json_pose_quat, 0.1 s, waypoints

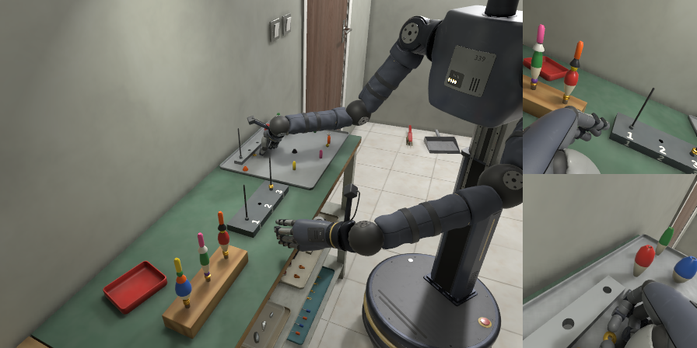R 498 -551 2, 29 -23 -93, -56 -83 3, 3, tips 19 33 106, 19 59 107, 6 43 71, -10 40 63, -21 39 57. L 665 14 111, -30 -79 -54, -92 38 -4, 96, tips 15 12 123, 21 -106 124, 4 -106 125, -12 -107 122, -28 -104 102. Base. Camera 1077 660 755, -36 -76 -54, -89 46 -5
{"right": {"position": [0.498, -0.551, 0.002], "rotation": [0.070, 0.940, -0.284, 0.176], "gripper": 0.003, "thumb": [0.019, 0.033, 0.106], "index": [0.019, 0.059, 0.107], "middle": [0.006, 0.043, 0.071], "ring": [-0.010, 0.040, 0.063], "little": [-0.021, 0.039, 0.057]}, "left": {"position": [0.665, 0.014, 0.111], "rotation": [0.389, 0.481, -0.733, 0.281], "gripper": 0.096, "thumb": [0.015, 0.012, 0.123], "index": [0.021, -0.106, 0.124], "middle": [0.004, -0.106, 0.125], "ring": [-0.012, -0.107, 0.122], "little": [-0.028, -0.104, 0.102]}, "base": [0.000, 0.000, 0.000]}

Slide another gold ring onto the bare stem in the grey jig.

{"right": {"position": [0.500, -0.548, 0.025], "gripper": 0.000, "thumb": [0.018, 0.035, 0.105], "index": [0.019, 0.054, 0.107], "middle": [0.006, 0.043, 0.068], "ring": [-0.010, 0.040, 0.060], "little": [-0.020, 0.039, 0.055]}, "left": {"position": [0.665, 0.015, 0.111]}}
